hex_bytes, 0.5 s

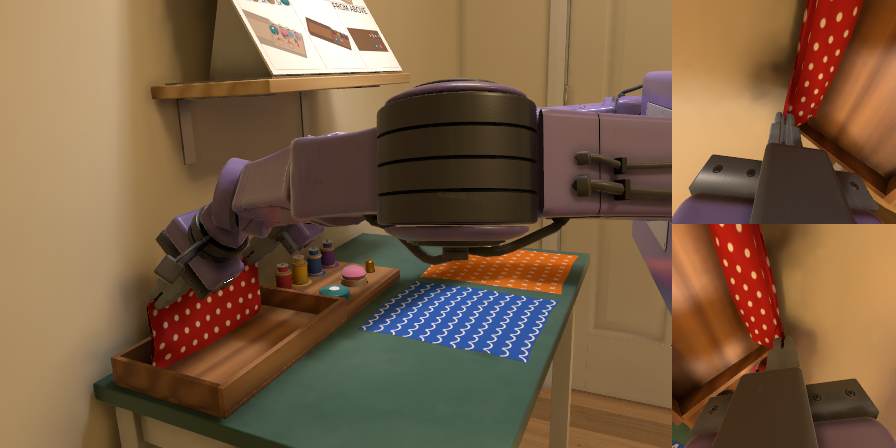R -144 258 861, -65 66 37, -58 -75 32, 2. L -239 258 696, -65 66 37, 58 75 -32, 2. Base. Camera 373, -1 24 97, 100 5 0

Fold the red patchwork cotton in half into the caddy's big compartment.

7FD6F67CA8958047F6FFF80A90C7C37687FD805FFF800800800
